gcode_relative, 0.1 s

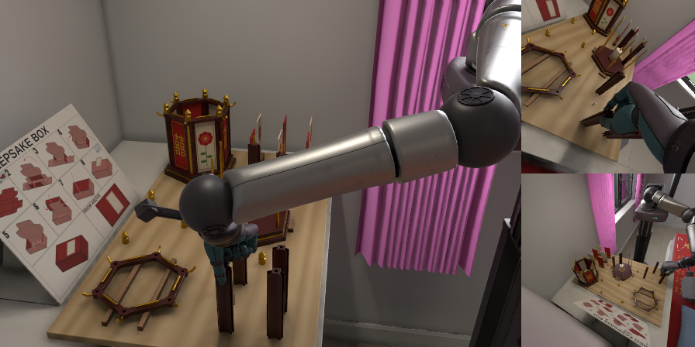R 532 272 153, 0 0 -100, -4 -100 0, 3, tips 15 33 125, 16 59 126, 6 43 74, -10 40 66, -21 39 60. Base. Camera 382 906 696, 12 -87 -48, -99 -13 0

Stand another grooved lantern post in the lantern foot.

G91 G1 X0.0 Y0.4 Z3.0 A0.0 B0.0 C0.0 S0.0
M100 (thumb) 0.4 1.7 -0.1
M100 (index) 0.4 -1.7 -0.2
